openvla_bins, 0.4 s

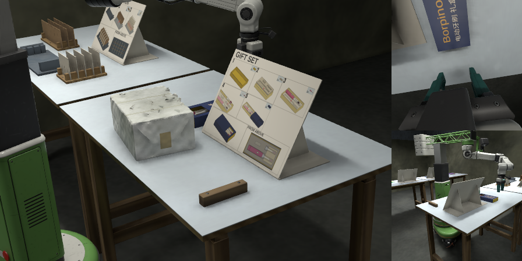R 200 -211 2087, 6 92 40, -50 -32 81, 60. Base. Camera 781, -6 -92 -40

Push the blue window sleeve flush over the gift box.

131 109 122 128 128 128 189 128 128 128
